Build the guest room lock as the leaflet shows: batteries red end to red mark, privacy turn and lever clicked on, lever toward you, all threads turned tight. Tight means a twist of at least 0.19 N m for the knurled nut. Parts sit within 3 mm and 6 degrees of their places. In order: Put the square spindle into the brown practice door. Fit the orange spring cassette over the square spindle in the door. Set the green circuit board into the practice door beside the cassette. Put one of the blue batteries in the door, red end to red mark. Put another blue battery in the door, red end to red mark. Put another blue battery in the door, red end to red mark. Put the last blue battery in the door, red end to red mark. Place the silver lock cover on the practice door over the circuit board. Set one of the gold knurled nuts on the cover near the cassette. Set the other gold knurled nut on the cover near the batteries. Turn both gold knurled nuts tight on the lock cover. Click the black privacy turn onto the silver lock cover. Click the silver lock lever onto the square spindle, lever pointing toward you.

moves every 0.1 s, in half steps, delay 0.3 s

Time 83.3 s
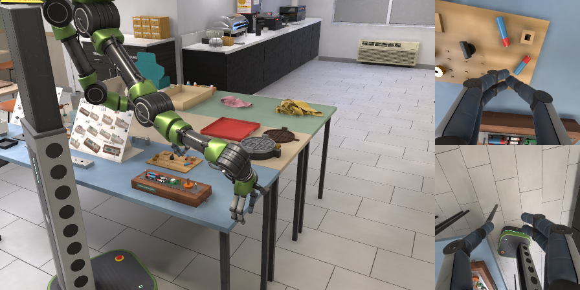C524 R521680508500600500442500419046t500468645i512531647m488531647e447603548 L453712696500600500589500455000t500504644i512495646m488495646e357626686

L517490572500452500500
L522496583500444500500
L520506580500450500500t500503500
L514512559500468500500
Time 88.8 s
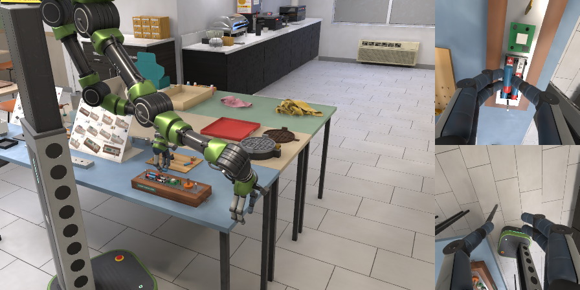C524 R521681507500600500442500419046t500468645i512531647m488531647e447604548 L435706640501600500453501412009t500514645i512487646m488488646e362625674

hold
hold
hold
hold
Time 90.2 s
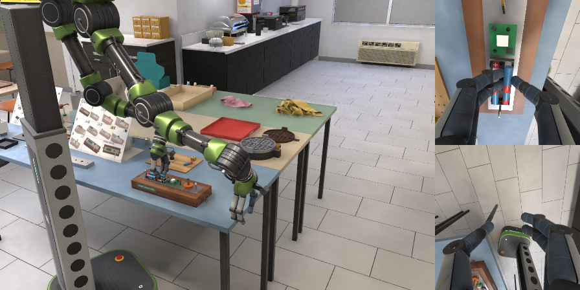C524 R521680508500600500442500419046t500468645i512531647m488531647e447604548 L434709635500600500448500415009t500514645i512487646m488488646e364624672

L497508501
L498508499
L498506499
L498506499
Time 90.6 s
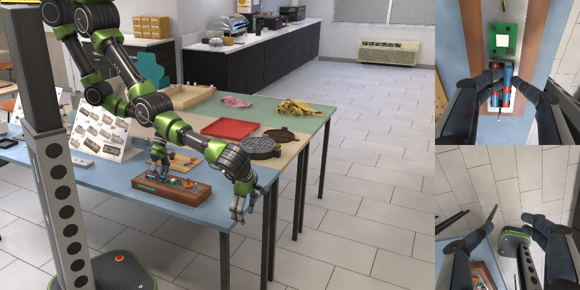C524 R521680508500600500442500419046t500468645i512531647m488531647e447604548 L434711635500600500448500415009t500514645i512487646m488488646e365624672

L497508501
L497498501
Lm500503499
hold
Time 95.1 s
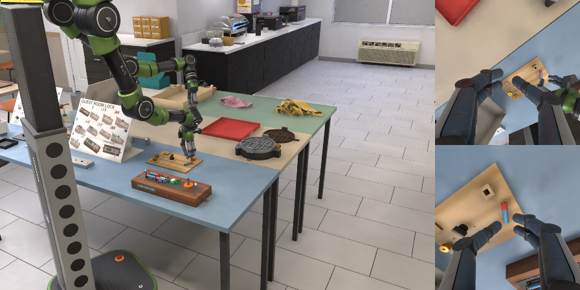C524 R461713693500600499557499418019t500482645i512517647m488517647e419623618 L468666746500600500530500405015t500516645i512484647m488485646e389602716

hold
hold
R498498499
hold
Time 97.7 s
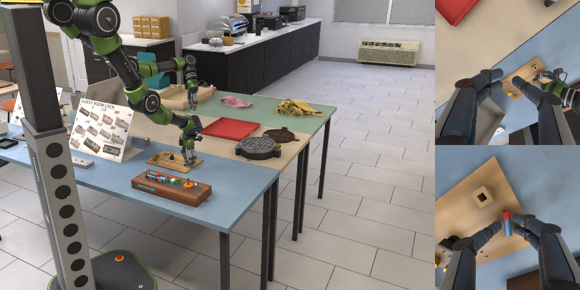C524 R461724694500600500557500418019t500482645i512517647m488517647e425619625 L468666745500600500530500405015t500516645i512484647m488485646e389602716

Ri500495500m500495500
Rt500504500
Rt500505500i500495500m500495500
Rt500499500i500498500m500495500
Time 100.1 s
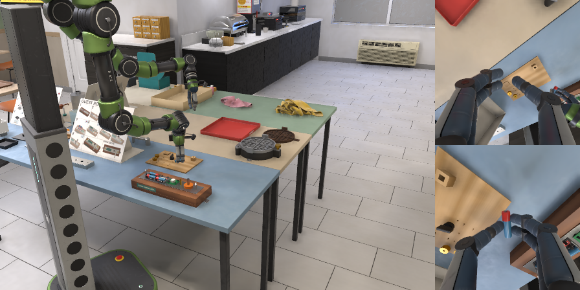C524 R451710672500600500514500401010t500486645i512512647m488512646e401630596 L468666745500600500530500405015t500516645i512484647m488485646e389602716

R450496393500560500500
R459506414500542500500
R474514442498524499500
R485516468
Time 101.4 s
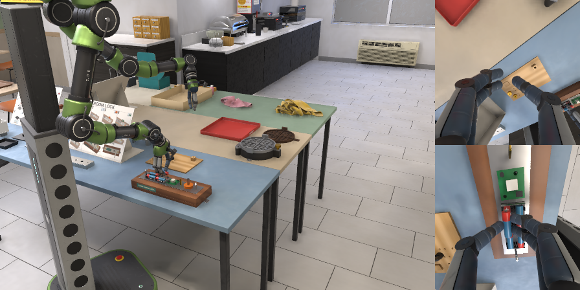C524 R437708640500600500450500413010t500486645i512512647m488512646e374623565 L468666745500600500530500405015t500516645i512484647m488485646e389602716

R498502499i500495498
R496504498499500497500
R496508498
R496510498499498497500
R498512499
R498510499
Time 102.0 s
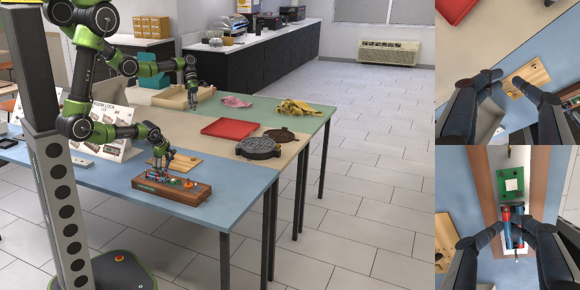C524 R437709640500600500450500413010t500486645i512512646m488512646e374623564 L468666745500600500530500405015t500516645i512484647m488485646e389602716

R498508499
R498506499
R498508499
R498508499
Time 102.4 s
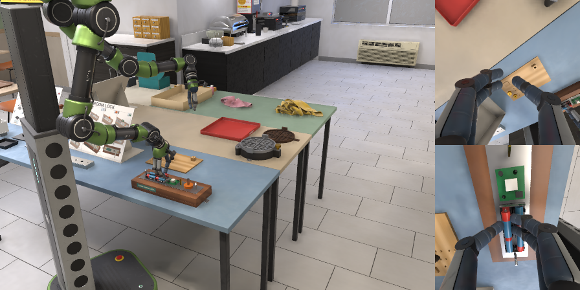C524 R436711640501600499451500413010t500486645i512512646m488512646e374623564 L468666745500600500530500405015t500516645i512484647m488485646e389602716

R498508499
R498498499
hold
hold
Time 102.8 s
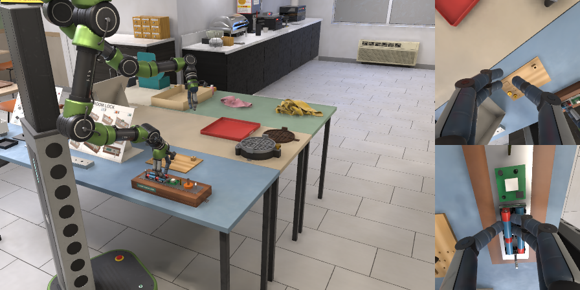C524 R436712640501600499451500413009t500486645i512512646m488512646e375623565 L468666745500600500530500405015t500516645i512484647m488485646e389602716

hold
hold
hold
Rt500504499i500496499 L491490500t500504501i500496500m500496501
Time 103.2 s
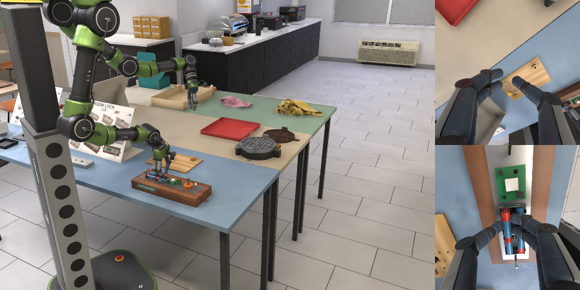C524 R436712640501600499451500413009t500486645i512512646m488512646e375623565 L468666745500600500530500405015t500516645i512484647m488485646e389602716

Rt500502500i500499500m500499500 L482482504t500513501i500488500m500487501
R498490499t500499500i500501500m500501500 L460468511t500520500i500480499m500479500
R503480499t500499500i500501500m500502500 L439456518501498498500t500525500i500475500m500474500
R521466495 L408446525506492489500
R543458491i500501500 L384438532509486478500
R576454483500498500500i500502500m500501500 L363436535514480469500
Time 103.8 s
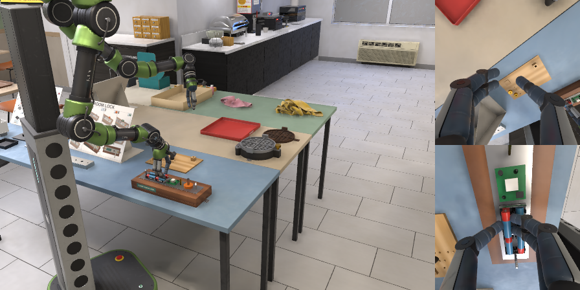C524 R436712640501600499451500413010t500485645i512512646m488512646e374623565 L466664746501600500530500405027t500523646i512478647m488479647e387604716

R603454475500496500500t500499500m500501500 L353436537517478462500
R623458462500494500500i500502500 L349442535520480461500
R635462453500494500500m500501500 L347446534525482461500
R639464444500494500500 L347450531527486465500
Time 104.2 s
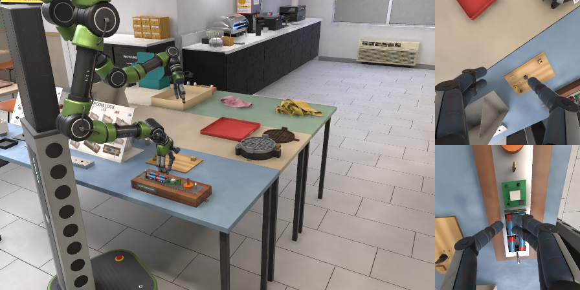C524 R443706639501600499451500413013t500484645i512514646m488514646e372623568 L448653751511599505537500407071t500544646i512457647m488456647e370616711

R639466437498492499500 L345454530530488468500
R635466430498492499500 L344460527536492474500
R631468426498490499500 L342466527542494479500
R627470419500492500500 L341472524553498489500
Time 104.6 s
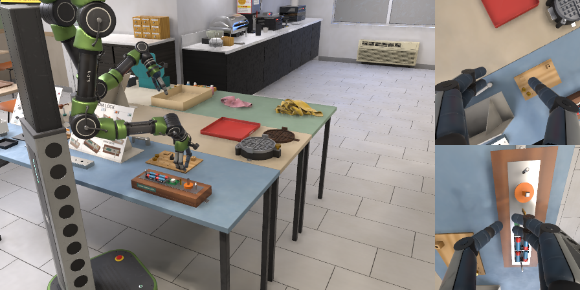C524 R465699632501600500454500411015t500483645i512515647m488515646e378627583 L423644758533592520547502412071t500545646i512456647m488456647e348627700

R624470413500490500500 L341478521562504503500
R620470407500490500500 L345486517573512524500
R618472403498490499500 L349492514580522546500
R612472396498492499500 L363500508577530569500
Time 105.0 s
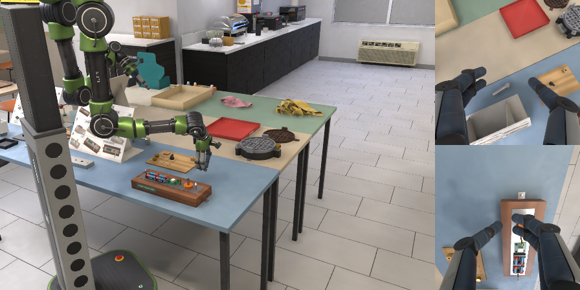C524 R488694620501600500458500409015t500483645i512516647m488515646e395630591 L397637763544580542551516416071t500545646i512456647m488456647e334630684

R607472393500492500500 L377504506570538586500
R603472389500492500500 L391508502556542601500
R598474384500492500500 L398512501541546609500
R591474380498492499500 L397518499523546613500
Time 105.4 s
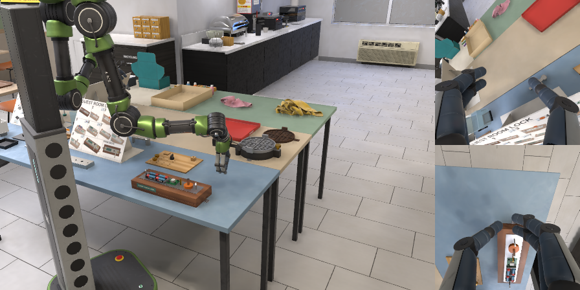C524 R508689604501600500464500407015t500483645i512516647m488515646e415628591 L371635767536563569534560427072t500545646i512456647m488456647e329629666

R586474378498492499500 L389526497507544614500
R577474378 L377540490485538603500
R567476379500494500500 L366554480468528589500
R553480392 L364570470456516563500
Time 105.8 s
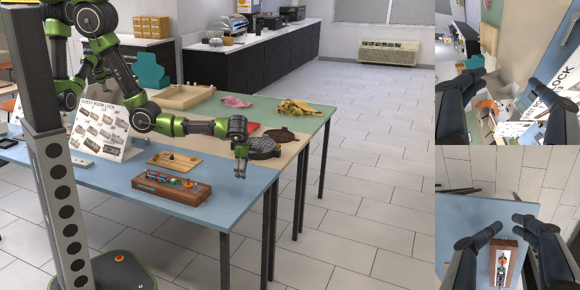C524 R526685584500600501468501405015t500483645i512516647m488515646e436622584 L353637767520559578473580446072t500545646i512456647m488456647e326627658

R541482408498496499500 L370582460452504541500
R525486434 L382594450452492518500
R513490457 L393604440453482503500
R505494478 L408612430456476493500
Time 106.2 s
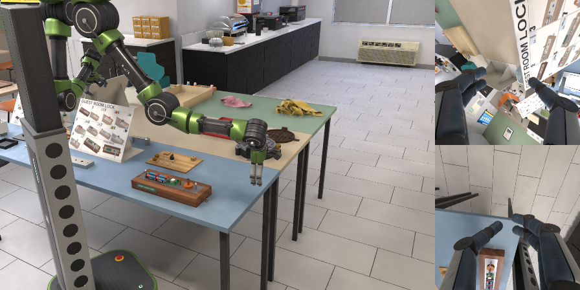C524 R538682564500600501472501404015t500483645i512516647m488515646e453610573 L332645764499574567428546448072t500545646i512456647m488456647e327627657

L419618422458474490500
L432618413459474488500
R497496501500500500500 L444618408460474486500
L454618402458472485500
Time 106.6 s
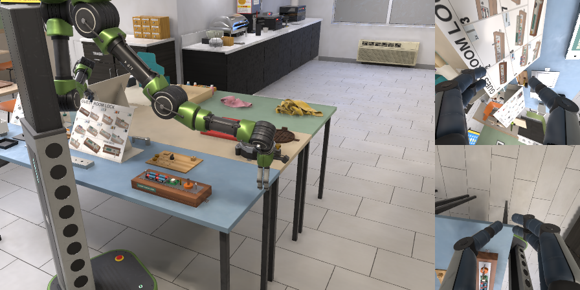C524 R542680554500600500472500404015t500483645i512516647m488515646e459603568 L313662753491589545430526434072t500545646i512456647m488456647e333627656

L460616398460472486500
L466614399462476487500
L472608402468480488500
R497498501 L479596415479486493500
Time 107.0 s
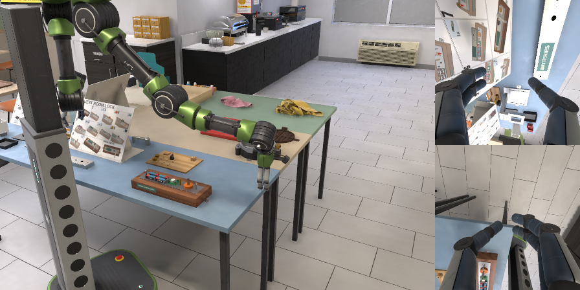C524 R542680554500600500472500404015t500483645i512516647m488515646e459603567 L304680740493597524441516421072t500545646i512456647m488456647e339627657

L485582429
L490560454
L495542475
L496524491
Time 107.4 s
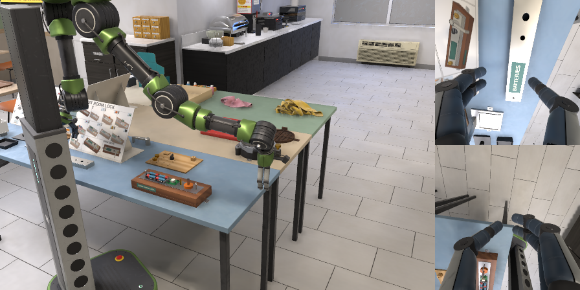C524 R542680554500600500472500404015t500483645i512516647m488515646e459603567 L299702720500600502455501411072t500545646i512456647m488456647e343627659

hold
L496506500
hold
hold
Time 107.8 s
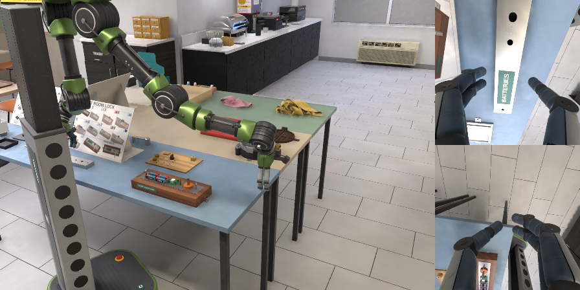C524 R543680554500600500472500404015t500483645i512516647m488515646e459603567 L298710714500600500456500410072t500545646i512456647m488456647e344627659

hold
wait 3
R496496503 L498502504
hold
hold
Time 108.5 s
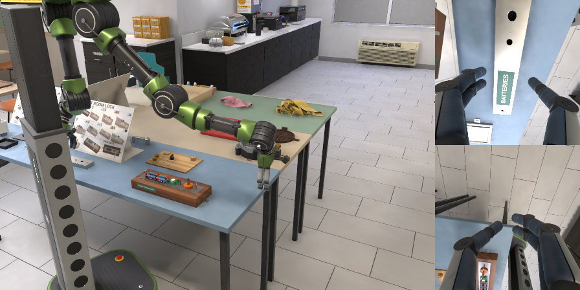C524 R542680554500600500472500404015t500483645i512516647m488515646e459603567 L298711714500600500456500410072t500545646i512456647m488456647e344627659

hold
L497510501
L497520501
L498538504501502498500
L498554504
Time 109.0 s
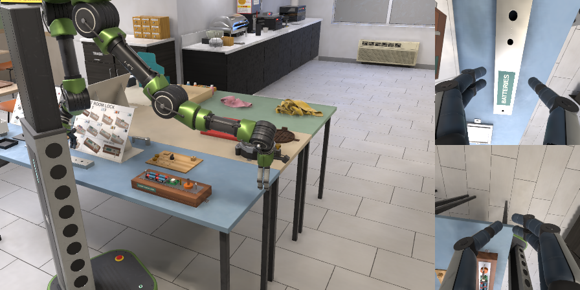C524 R542680554500600500472500404015t500483645i512516647m488515646e459603568 L298711714500600500456500410072t500545646i512456647m488456647e344627659

L498558504
L497554501
L498542499
L498530499
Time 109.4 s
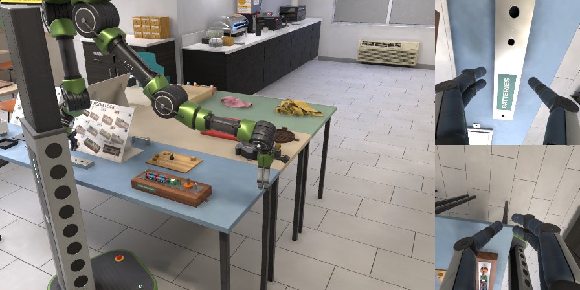C524 R542680554500600500472500404015t500483645i512516647m488515646e459603568 L298716715500600500455500411072t500545646i512456647m488456647e343627661

hold
L498508499498500499500
L497502501
Lt500496500i500504500m500504500
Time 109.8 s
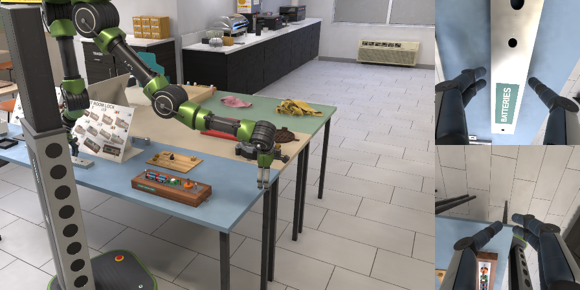C524 R542680554500600500472500404015t500483645i512516647m488515646e459603567 L298724715500600500455500411072t500545646i512456647m488456647e342628664

Lt500495500i500505500m500505500
hold
Lt500495500i500505500m500505500
Lt500495500i500505500m500505500
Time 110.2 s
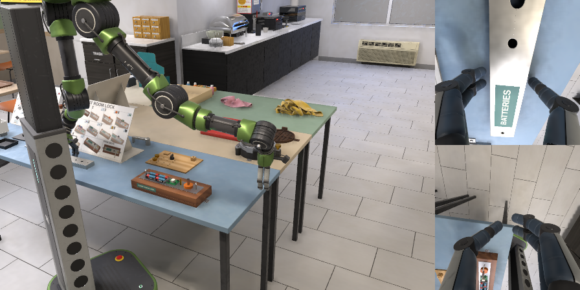C524 R542680554500600500472500404015t500483645i512516647m488515646e459603567 L298725715500600500455500411071t500545646i512456647m488456647e341628665

Lt500495500i500505500m500505500
Lt500499500i500505500m500505500
Lt500501500i500505500m500505500
Lt500496499i500503499m500502499
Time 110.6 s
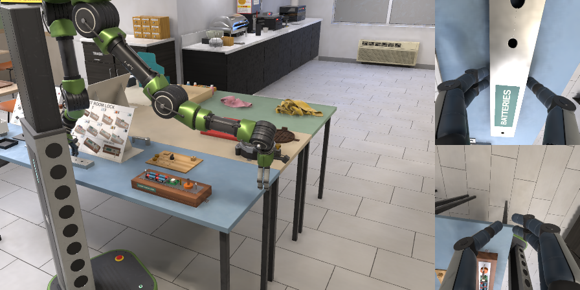C524 R542680554500600500472500404015t500483645i512516647m488515646e459603567 L298725715500600500455500411059t500538646i512463647m488462647e341628665

Lt500487498i500507499m500507499
Lt500479495i500512497m500512497
Lt500478495i500515497m500515497
Li500517497m500516497
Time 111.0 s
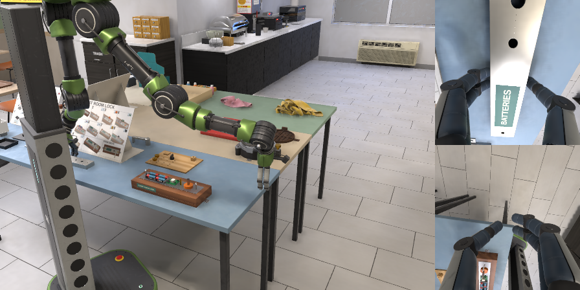C524 R542680554500600500472500404015t500483645i512516647m488515646e459603567 L298725715500600500455500411056t500538646i512466647m488465647e341628665

hold
Li500517496
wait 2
L497492501
L497478501
L498456499502502501500
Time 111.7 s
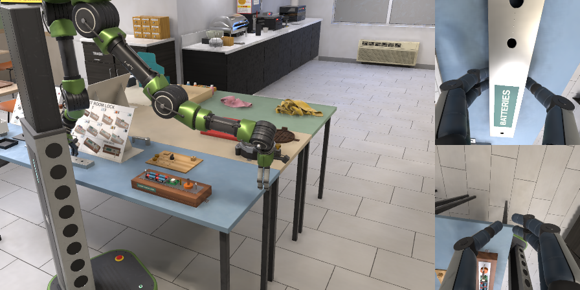C524 R542680554500600500472500404015t500483645i512516647m488515646e459603567 L298725715500600500455500411052t500535645i512466647m488466646e341628665

L498432499
L498402499504504502500
L497380501507506504500
L498368499509506505500
